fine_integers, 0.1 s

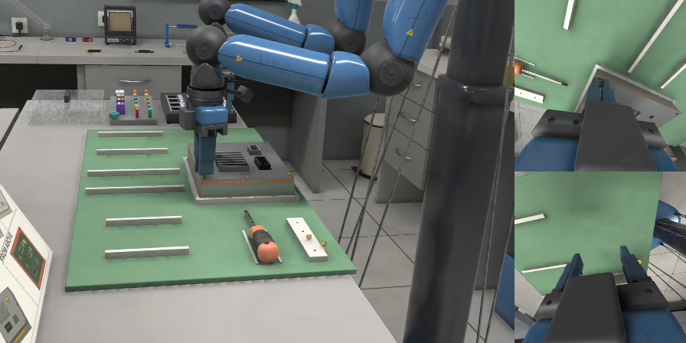R 419 -242 969, 0 0 -100, -100 0 0, 71. L 484 116 941, 0 1 -100, 26 -97 0, 8. Base. Camera 637 1238 1342, -21 -92 -34, -98 20 5
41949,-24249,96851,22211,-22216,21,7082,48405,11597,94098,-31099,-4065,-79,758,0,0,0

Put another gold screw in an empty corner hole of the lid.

41934,-24247,96855,22211,-22216,21,7082,48322,11591,93718,-31097,-4064,-74,0,-13,12,3
